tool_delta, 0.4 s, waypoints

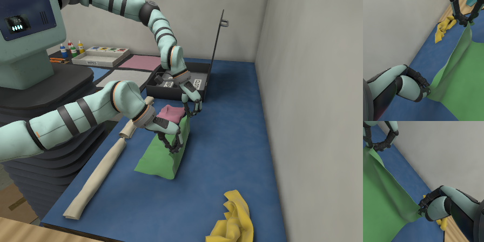R -30 415 449, 9 100 -2, 99 -9 -11, 0, tips 10 39 102, 18 45 104, 3 45 104. L 29 422 642, -10 100 3, -86 -10 51, 0, tips 13 -36 102, 18 -47 104, 3 -45 104. Base. Camera 527, 0 58 81, 100 0 0

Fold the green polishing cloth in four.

R507471501493499501500t504507497i499494497m500499499 L506527505491502501500t501493497i499505499m500501500 B500500500
